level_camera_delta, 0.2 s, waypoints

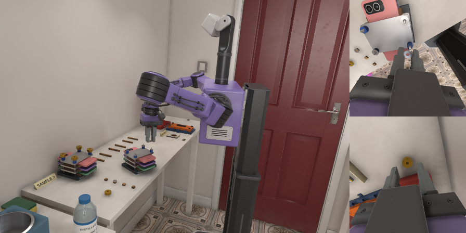R -149 512 1664, 0 100 0, -81 -1 59, 40. L -88 426 1115, 0 100 -1, 91 1 41, 17. Base. Camera 566, 2 27 96, 100 -6 0

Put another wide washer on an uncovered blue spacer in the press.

R500500499 L504514506501500500496 B500500500
